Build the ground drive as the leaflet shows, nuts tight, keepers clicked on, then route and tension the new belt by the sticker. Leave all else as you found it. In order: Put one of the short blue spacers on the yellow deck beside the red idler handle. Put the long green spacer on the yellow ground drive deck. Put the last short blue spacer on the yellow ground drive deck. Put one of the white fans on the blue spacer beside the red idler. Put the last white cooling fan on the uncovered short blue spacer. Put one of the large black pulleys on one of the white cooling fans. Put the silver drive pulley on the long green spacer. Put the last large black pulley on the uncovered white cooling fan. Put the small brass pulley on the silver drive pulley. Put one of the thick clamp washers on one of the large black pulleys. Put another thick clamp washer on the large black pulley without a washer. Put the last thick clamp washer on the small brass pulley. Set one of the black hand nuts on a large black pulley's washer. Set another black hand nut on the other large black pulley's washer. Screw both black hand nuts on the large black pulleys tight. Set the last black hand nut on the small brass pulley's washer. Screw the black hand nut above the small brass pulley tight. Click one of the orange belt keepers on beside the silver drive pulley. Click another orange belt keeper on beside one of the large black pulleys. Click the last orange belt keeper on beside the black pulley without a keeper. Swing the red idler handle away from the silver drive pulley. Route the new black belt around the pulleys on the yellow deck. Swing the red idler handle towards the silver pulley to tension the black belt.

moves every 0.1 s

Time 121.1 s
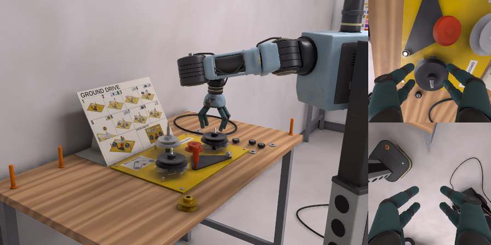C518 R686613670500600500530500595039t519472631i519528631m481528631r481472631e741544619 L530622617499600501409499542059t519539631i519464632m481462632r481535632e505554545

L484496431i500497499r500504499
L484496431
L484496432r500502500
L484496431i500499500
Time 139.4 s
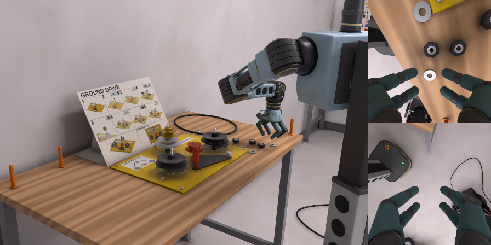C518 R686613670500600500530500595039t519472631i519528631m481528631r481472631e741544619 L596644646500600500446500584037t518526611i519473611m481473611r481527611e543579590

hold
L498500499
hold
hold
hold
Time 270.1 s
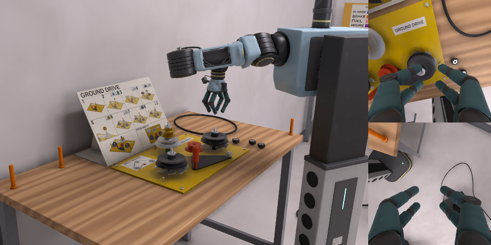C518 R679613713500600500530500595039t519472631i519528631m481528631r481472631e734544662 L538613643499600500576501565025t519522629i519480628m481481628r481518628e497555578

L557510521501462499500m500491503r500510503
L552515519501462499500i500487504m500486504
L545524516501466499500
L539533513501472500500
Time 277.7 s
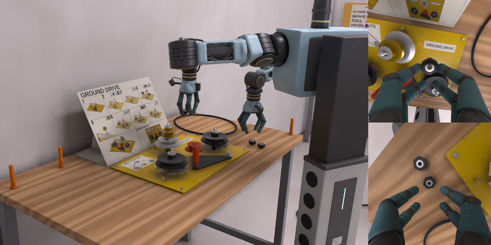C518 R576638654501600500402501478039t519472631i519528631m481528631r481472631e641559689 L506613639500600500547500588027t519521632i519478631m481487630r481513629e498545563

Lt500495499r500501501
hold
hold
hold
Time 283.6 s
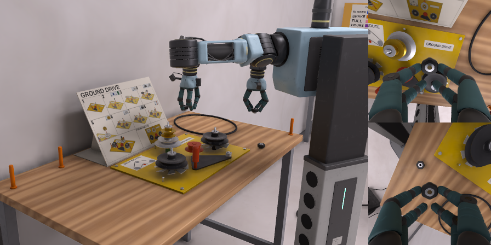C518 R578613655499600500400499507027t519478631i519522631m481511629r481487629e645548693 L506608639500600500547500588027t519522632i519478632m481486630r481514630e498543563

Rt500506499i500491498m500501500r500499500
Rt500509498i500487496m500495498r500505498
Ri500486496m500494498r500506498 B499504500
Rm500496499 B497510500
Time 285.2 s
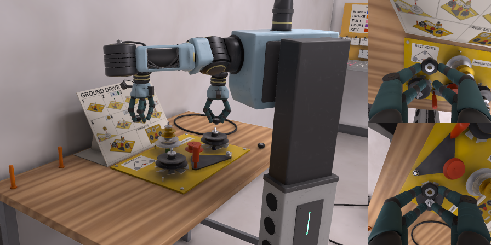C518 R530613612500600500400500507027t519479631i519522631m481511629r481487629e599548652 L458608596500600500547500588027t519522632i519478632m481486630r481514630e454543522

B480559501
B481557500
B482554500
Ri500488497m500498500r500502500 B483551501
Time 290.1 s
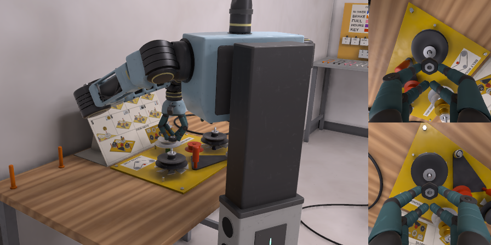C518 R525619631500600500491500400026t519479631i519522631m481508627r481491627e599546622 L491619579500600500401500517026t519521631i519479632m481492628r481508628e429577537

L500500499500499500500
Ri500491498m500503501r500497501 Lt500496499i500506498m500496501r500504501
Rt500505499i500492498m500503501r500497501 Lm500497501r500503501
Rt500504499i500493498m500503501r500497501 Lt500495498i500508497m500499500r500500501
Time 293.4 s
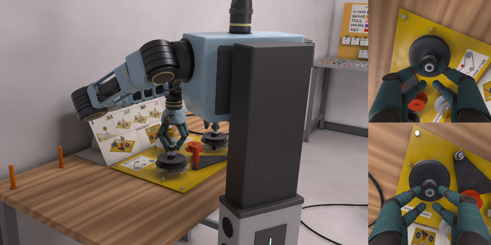C518 R530626632500600500476500403027t519479631i519522632m481513630r481485630e602548621 L490626575500600500405500530027t518521631i519478632m481486630r481513630e427578533

R505500506500559500500t500507498i500488496m500496498r500504498e503502499 L510500493500561501500
R507500506500566500500t500510497i500483494m500492497r500508497e504501499 L509500491500567500500t500494498i500511497m500502499r500498499
R508500505500568500500t500514495i500478491m500488494r500512494e505500499 L508500489500570500500t500491497i500515495m500507497r500492497
R509500504500569500500m500490496r500510496 L506500488500571500500t500487495i500521492m500513495r500487495
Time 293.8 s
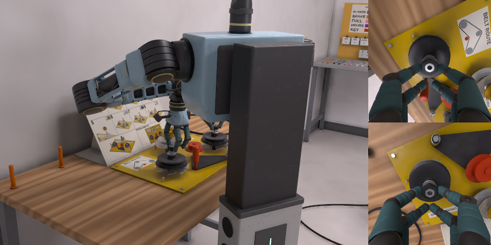C518 R532626634500600500417500444025t518480631i519521631m481506627r481492627e604549621 L494626573499600500451500587026t518521631i519478631m481488629r481512629e427575536

R509500502501569500500t500512496i500480492m500496498r500504498 L504499487500571500500t500485495i500523491m500513495r500487494
R510500500501569500500t500510497i500482494m500498500r500502500 L501499486500571500500t500486496i500522492m500508497r500492497
R510499498500569500500t500509497i500483494m500499500r500501500e507501498 L498499486500570500500t500488497i500519494m500503499r500496499
R510500496500569500500t500509498i500484495m500500501r500500501 L496499487500570500500t500490497i500516495m500501500r500499500
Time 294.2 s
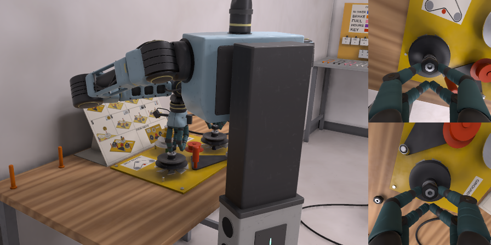C518 R535626634500600500405500532025t518480631i519522631m481506627r481492627e607550620 L494626568499600501542499591025t519521631i519479631m481494627r481506627e425570537

R509500494500568500500t500508498i500485495m500501500r500499500 L494499488499570500500t500492498i500513496m500498501r500502501
R508500492500568500500t500507498i500486495m500501500r500499500 L492500490499571501500t500494498i500510497m500495502r500504501
R506500491500569500500t500506499i500488497m500503501r500497501 L490500491500571501500t500495499i500509498m500494502r500506502e490479496
R505500490500569500500t500505499i500489497m500504502r500496502 L489500494500571500500t500496499i500507498m500494502r500506502
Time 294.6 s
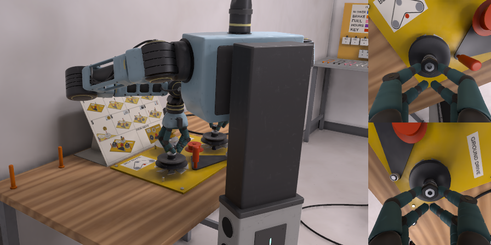C518 R537626632500600500458500591026t518480631i519522631m481508628r481490628e610551619 L491626565499600501596500529026t519521631i519478632m481489629r481511629e422564536

R503500489500569500500t500506499m500503501r500497501e502502499 L488499496499570500500m500495501
R501500489500569500500 L488499499499570500500m500497501
R499500489500569500500t500505499i500490497m500502500r500498500 L488500502500571500500t500495499i500511497m500502500r500498500
R497500490500569500500t500504499m500503501r500498501 L490500505500571500500t500492498i500515495m500506498r500494498
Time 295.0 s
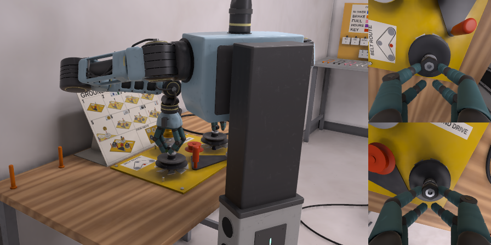C518 R537626629500600500537500593026t518480631i519522631m481511629r481487629e611552619 L486626565500600501586500449026t519520631i519478632m481487630r481513630e419557534

R495500491500569500500i500491498r500498501e497507500 L491499507500571500500i500516495m500507498
R494500492500569500500t500505498i500489497m500500501r500500501e494505501 L493499509500571500500t500494498i500513496m500503499r500497499
R493500493500565500500t500504499i500491498m500499500r500501500e492504502 L495500510500571500500t500496499i500511497m500498501r500502501
R495500495500548500500t500501499i500497499 L498500511500571500500t500497499i500509497m500495501r500505501
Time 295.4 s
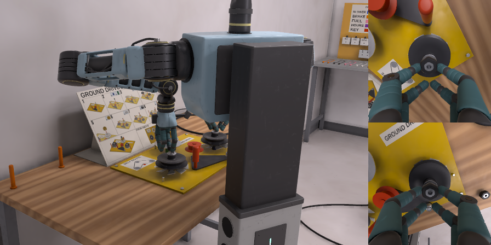C518 R535627627501600500592499539027t518480631i519523631m481512629r481487629e609554619 L484626569501600500520500402026t519520631i519477632m481490629r481510629e418553534

R497500497500528500500t500499500i500501500m500501499r500499499 L500499511500571501500t500498500i500508498m500494502r500506502
Rt500497500i500503500m500504500r500496500 L503499511500571501500i500507498
Rt500495500i500505500m500506500r500494500 L506500510500568500500t500499500i500505499e507488517
Rt500493500i500507499m500512501r500489501 L505500506500550500500i500502500m500501500r500499500
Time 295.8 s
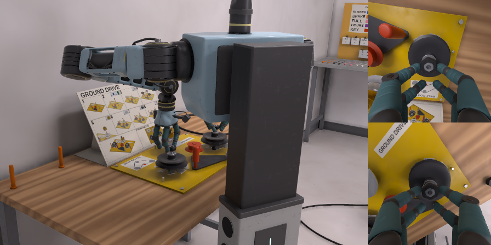C518 R535627627501600500597499524035t518475631i519526632m481515629r481483629e609555619 L484626573500600500442500418027t519520632i519476632m481486630r481514630e419549539

Rt500496500i500503499m500511501r500490501 L504500503500529500500t500501500i500499500m500501499r500499499
Ri500500499m500509502 L502500500500513500500t500503500i500497500m500499499r500501499
Ri500498500r500495501 Lt500505499i500495499m500496499r500504499
Rm500503501 Lt500507499i500494499m500489501r500511501
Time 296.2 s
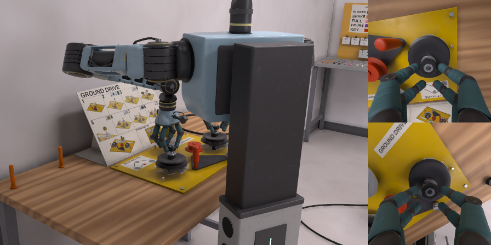C518 R535627626501600500597500524039t518472631i519528631m481525631r481474630e609555619 L485626573501600500429500430035t519524631i519473632m481484629r481516629e420547540

Lt500504500i500498500m500489502r500511502
Li500501500r500509502
Rm500501500 Lm500495501
R502499499500492501500 L500499498500492501500r500503500
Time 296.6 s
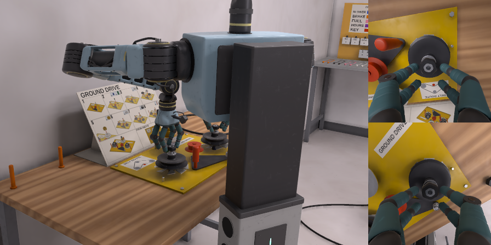C518 R535627626500600500597500524038t518472631i519527631m481526631r481473631e609555619 L485626573501600500429500429039t519527631i519472632m481475631r481526631e420547540

R505499499500477501500 L500500496501477501500m500498500
R508499500500459500500 L500500493501460501500r500501500
R509499503500443500500 L499500490500445500500
R509499506500433500500e504492500 L498500488500436499500
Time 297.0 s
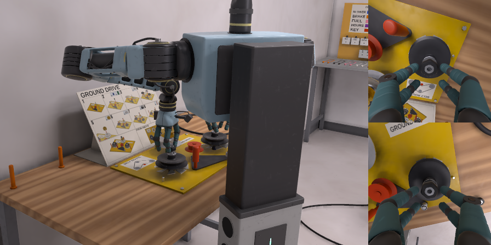C518 R537626627500600500574500568038t518472631i519527631m481527631r481473631e611554618 L485626571500600500470500405038t519527631i519472632m481473631r481527631e420549539

R507499508500429500500 L499500488500432500500
R505499509501427500500 L501500488500430500500
R502499510500427500500 L504500489500430500500
R500500511500427500500 L506500489501430500500
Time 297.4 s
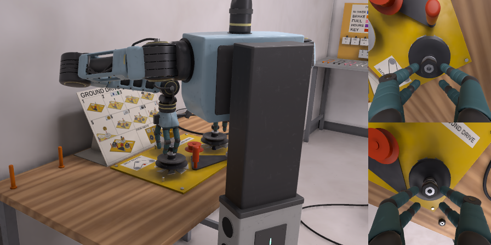C518 R538626631500600500497500600038t518472631i519527631m481527631r481473631e612552618 L485626568500600500550500413038t519527631i519472632m481473631r481527631e418554535

R498500511500427500500e493495503 L508500491501430500500e501512498
R495500510500427500500e491493504 L509500493501430500500
R493499508500427500500 L510500494500429500500
R491499506500427500500 L511500496500429499500
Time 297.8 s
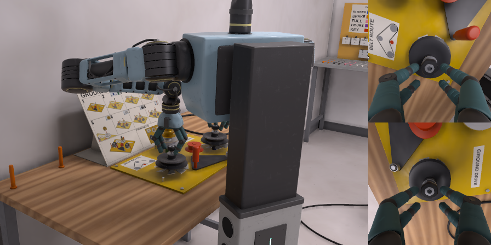C518 R537626634500600500422500563038t518472631i519527631m481527631r481473631e609550619 L488626566500600500598500479038t519527631i519472632m481473631r481527631e419558535

R490499504500426500500 L512500499500429499500
R489499501500426500500e486497504 L512500501500430500500
R489499499500427500500e486495504 L511500504500430500500
R489499497500427501500 L509499506500430500500
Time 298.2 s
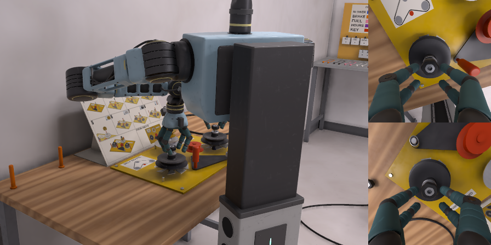C518 R533626635500600500400500491038t518472631i519527631m481527631r481473631e605550621 L491627566500600500587500549038t519527631i519472632m481473631r481527631e422564536

R490500494500427501500 L508499507501430500500
R491500492500427500500 L506500508501430500500
R493500490501427500500e492497502 L504500509500430500500
R495499489501427500500e495496501 L501500510500430500500
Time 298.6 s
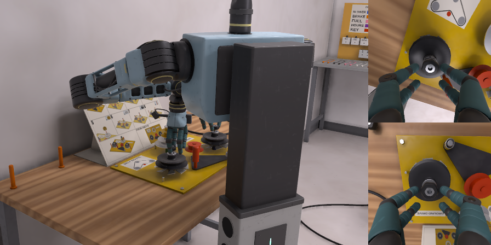C518 R530627633500600500451500413038t518472631i519527631m481527631r481473631e602549621 L494626569500600500512500599038t519527631i519472632m481473631r481527631e425571537

R497499488500426500500e497495501 L499500510500429500500
R499499487500426500500e497495501 L497500509501430500500
R502500488500427500500 L495500508501430500500
R504499489500432500500t500505500i500495500m500495500r500504500 L493499507501430500500e502510493
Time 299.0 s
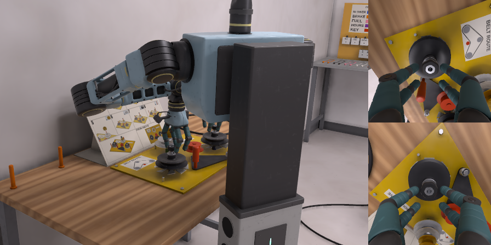C518 R530627629500600500536500407038t518473631i519527631m481527631r481473631e602547622 L492626573500600500434500576038t519527631i519472632m481473631r481527631e427575535

R505499491500440500500 L491499506500430500500
R504499493500455500500t500505500m500495500r500504500 L491500504500434500500t500495500i500506500m500505500r500495500
R503500496500474500500t500505500i500495500m500495500r500504500 L491500502500442500500
Rt501500500r500504500 L494500500500457500500t500494500i500506500m500505500r500495500
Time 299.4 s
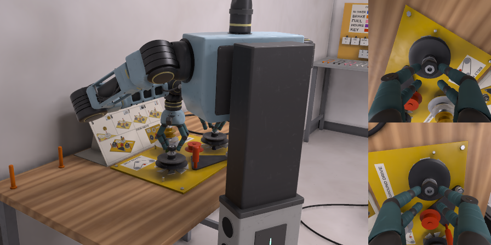C518 R531626627500600500575500434029t518478631i519523631m481521631r481478631e603547621 L489626575500600500401500510030t519523631i519477632m481477631r481523631e427579532

Rt500506498i500491497m500491497r500509498 L496500499500475500500t500495500i500505500m500505500r500495500
Rt500521491i500469486m500471486r500529487 L499500499t500492497i500512496m500511497r500489497
Rt500534482i500454470m500457470r500542471 Lt500478490i500534483m500531485r500469485
Rt500534481i500454467m500464472r500536472 Lt500472485i500543473m500538476r500462476
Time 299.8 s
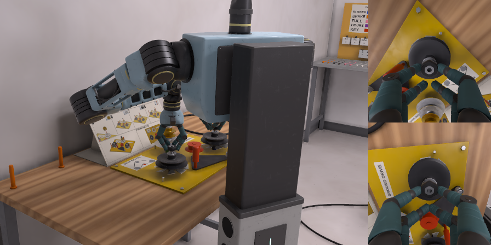C518 R531627627500600500576500435024t519480630i519520631m481504625r481494625e603547621 L489627574500600500400500495025t519520630i519479631m481494626r481506626e427580530

Rt500528487i500460476m500478485r500522485 Lt500478490i500535481m500522487r500478487
R501499500500503500500t500524489i500464479m500481488r500519488 L501499500501503500500t500481492i500532484m500512493r500487493
R500499501500515500500t500526489i500462478m500480487r500520487 L503499500501515500500
R498499503500531500500t500525489i500463479m500481488r500519488 L506499500500530501500t500482493i500531485m500511494r500489494
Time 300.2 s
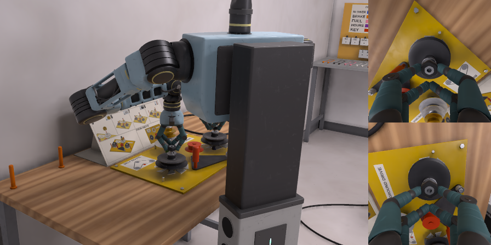C518 R530627627500600500570500428024t518479630i519520630m481504625r481494625e603547621 L489627574500600501400500504024t519520630i519479631m481495625r481505625e427580530

R497499506501548500500t500524489i500464479e495500501 L508499499500547501500t499483493i500529486m500510495r500490494
R497499508501560500500t500524490i500465481m500482489r500518489 L510499497500558501500t499484494i500528487m500509496r500491495
R499499510501567500500t500523490i500466481m500483489r500517489 L510499495500565500500m500508496r500492496
R500499510500570500500m500483490r500517490 L510499493500568500500t500484494i500527488
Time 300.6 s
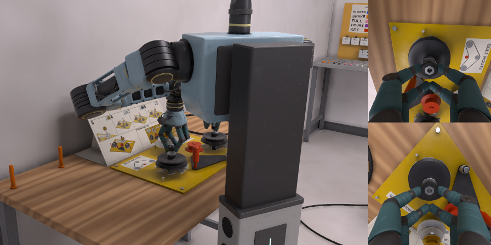C518 R529627630500600500509500400025t518479630i519520630m481504625r481494625e601548622 L492627573500600500424500565025t518520630i519479631m481494626r481506625e427577534

R503499510500571500500i500466482m500484490r500516490e500502500 L509499491500569500500
R505499510500571500500 L508499489500569500500m500508496e496484509
R507499508500571500500 L505499488500568500500
R509499507500571500500 L503499488500568500500t500483494i500528487m500509495r500491495
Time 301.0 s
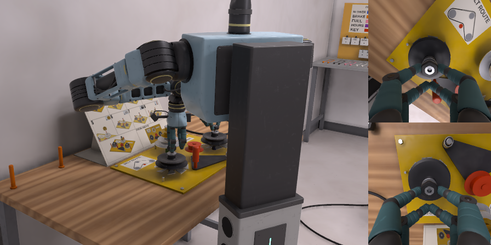C518 R530627634500600500432500427025t518479630i519520630m481505625r481494626e602548622 L493627571500600500495500600025t519521630i519479631m481494626r481506626e425572536

R511499505501570500500 L501499487500569501500
R512499503501570500500 L499499487500569500500
R512499500500570500500 L497499488500569500500
R512499498500570500500e510503497 L495499489500568500500
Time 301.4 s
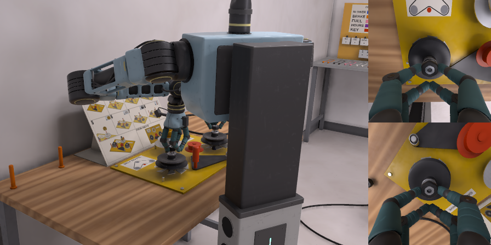C518 R534627636500600500400500501025t518479630i519520630m481505625r481494626e606550621 L492627567500600501569500573025t519521630i519480631m481494626r481506626e423567536

R512499495500570500500e510502497 L493499491500568501500
R511499493500570500500e510501497 L492499492500568501500
R510499491500570500500t501522491e509503497 L491499494499569500500
R508499489500570500500e506501498 L490499496499569500500
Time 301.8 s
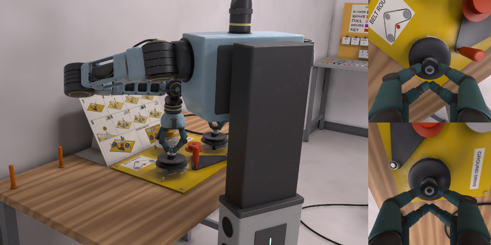C518 R537627634500600500433500574025t518479630i519520630m481505625r481494626e610551619 L489627566500600501600500501025t519521630i519479631m481494626r481506626e420561535

R506499488500570500500 L490499498499569500500
R503499487500571500500 L490499500500568500500
R501499487500570500500 L491499502500568500500i501527488
R498499487500570500500 L492499504500569500500
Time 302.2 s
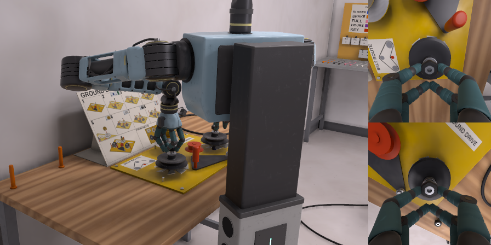C518 R539627630500600500510500600025t518479630i519520630m481505625r481494626e612552618 L486627567500600501570500429025t519520630i519479631m481494626r481506626e419556535

R496499488500570500500e498505500 L493499506500569501500t499484494i501526488m500508496r500492496e499484506
R494499489500570500500e496504501 L494499507500569500500e501484507
R492499490500570500500e495505501 L496499508500568500500
R491499492500567500500t500517494i500474488m500488493r500512493e493507501 L498499509500568500500t499485495i501526489m500507497r500493497
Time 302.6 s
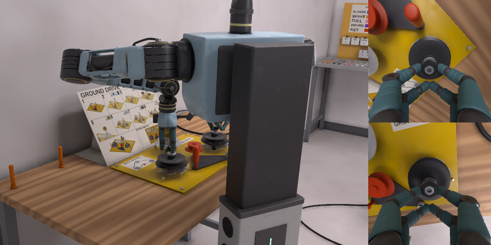C518 R537627627500600500580500560025t518479630i519520630m481505625r481494626e611554618 L485627570500600500497500400025t519520630i519479631m481494626r481506626e419552537

R492499495500549500500t500506498i500491497m500496498r500504498e495505501 L501499509500569501500
R495499497500529500500t500499500i500501500m500501500r500499500e497502501 L502499508500565501500t500489496i501520492m500505497r500495497
R498499499t500497500i500503500m500503500r500497500 L502499506500548501500t500496499i500507498m500502499r500498499
Rt500495500i500504500m500505500r500496500 L501499503500528500500t500501500i500499500m500499500r500501500
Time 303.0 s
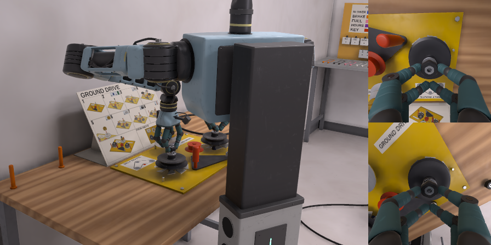C518 R535627626500600500596500529030t518476630i519523631m481507626r481491626e609555619 L486627573500600500435500424027t519521630i519478631m481494626r481506626e420548541

Rt500494500i500506500m500514503r500487503 L500499501500512500500t500503500i500497500m500497500r500503500
Ri500504500m500516504r500485504 Lt500505500i500495500m500495500r500505500
Rt500499501i500502500m500514504r500486504 Lt500507500i500494500m500487503r500514503
Rt500501501m500510503 Lt500504500i500496500m500485504r500515504
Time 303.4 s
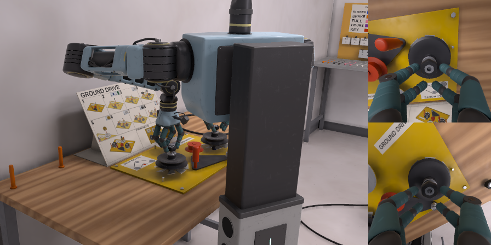C518 R535627626501600500596500529039t518472631i519527631m481522629r481477630e609555619 L486627573500600500430500428038t519527631i519473631m481486627r481515628e421548541

Rr500495502 Lt500501501i500499500m500486504r500513504
Rr500497501 Lr500509503
R502499499500492501500 L499500498500492500500i500501500m500495502
R504499500500477501500m500501500 L498500496500477500500m500497501
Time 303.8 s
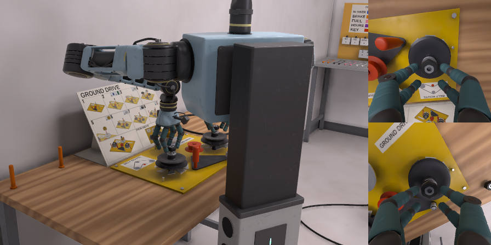C518 R535627626500600500594500534038t518473631i519527631m481526631r481474631e610555619 L485627573500600500434500425038t519527631i519472631m481475631r481525631e421548541

R506500502500459500500 L497500493500459500500r500502500
R507500505500444500500 L497499490500443500500
R507500507500434500500e503493500 L498499488500434500500m500499500
R506499509500429500500e501491501 L500500488500429500500
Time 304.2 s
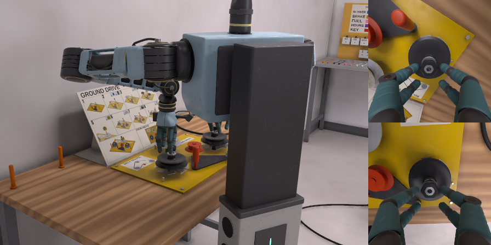C518 R537627628500600500562500578038t518473631i519527631m481527631r481474631e611554618 L485627571500600500483500401038t519527631i519473631m481474631r481527631e419551538

R504499510501427500500e501492501 L502500488501428500500
R502499511501427500500e497493502 L504500488501427500500
R500500511500427500500 L506500489501427500500
R497499510500427500500 L508500491500427499500
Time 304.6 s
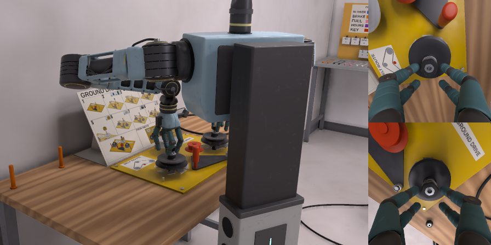C518 R538627632500600500471500596038t518473631i519527631m481527631r481474631e611551619 L486627567499600501572501430038t519527631i519473631m481473631r481527631e418555535

R494499509500427500500 L510500493500427499500
R492499507500427500500 L511500496500427500500e504514503
R491499506500427500500 L512500498500427500500
R490500504500427500500e487496504 L512500500500427500500
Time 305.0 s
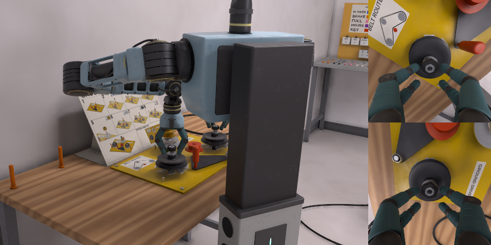C518 R536627635500600500408500540038t518473631i519527631m481527631r481474631e608551620 L489627565500600500600500510038t519527631i519473631m481473631r481527631e420560535

R489500501500427500500e487495504 L512499502501427500500
R489499498500427500500e486495504 L511499505501427500500
R489499496500427500500e488498503 L509500507501427500500
R490499494501427500500e491499502 L507500508500427500500
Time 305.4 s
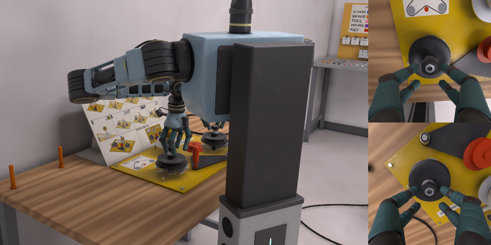C518 R532627635500600500410500456038t518473631i519527631m481527631r481474631e604549621 L493627567500600500557500582038t519527631i519473631m481473631r481527631e423566537

R491499492500428501500e491498502 L504500509500427500500
R493500490500428500500e492496502 L502500510500427500500
R495499489500427500500 L500500510501427500500
R498500488500427500500 L498500510501427500500
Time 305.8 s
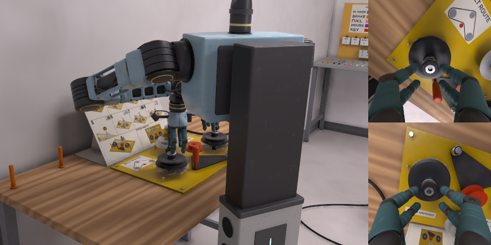C518 R529627632500600500475500403038t518473631i519527631m481527631r481474631e601548622 L493627571500600500475500597038t519527631i519473631m481473631r481527631e426572537

R500499488500427500500 L495499509501427500500
R503499488500427500500e502496500 L493500508501427500500
R505499489500432500500t500505500i500496500m500496500r500505500e502495500 L492500506500432500500t500494500i500505500m500505500r500495500
R505500490500440500500e502495500 L492500504500440500500
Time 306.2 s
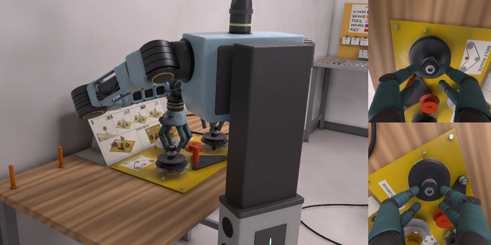C518 R530627628500600500555500417034t518475631i519526631m481525631r481475631e602547622 L491627574500600500411500546033t519524632i519475631m481475631r481525631e427577534

R504500493500456500500t500505500i500496500m500496500r500505500 L493499502500455500500t500494500i500505500m500505500r500495500
R503499496500474500500t500501500i500496500m500496500r500505500 L496499500501474500500t500499500i500505500m500505500r500495500
Ri500496500m500496500 L499500499t500492497i500511497m500510497r500490497
Rt500508498i500491498m500491498r500509497 Lt500477490i500532485m500530486r500470486
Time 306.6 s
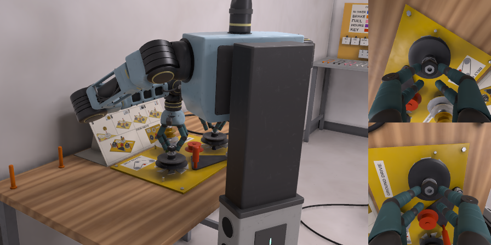C518 R531627627500600500578500438029t518477631i519522631m481520631r481481631e603546621 L490627575500600500401500516027t519521631i519478631m481483630r481517630e427579531

Rt500522491i500471487m500472487r500528486 Lt500473487i500537480m500533481r500467481
Rt500529486i500462478m500464478r500536477 Lt500480492i500529487m500518491r500482491
R500500500500503500500t500526488i500464480m500474484r500526484 L502499500500503500500m500510495r500490495
R500499501500515500500t500527488i500463479m500480488r500520488 L504499499500516500500i500529486m500511495
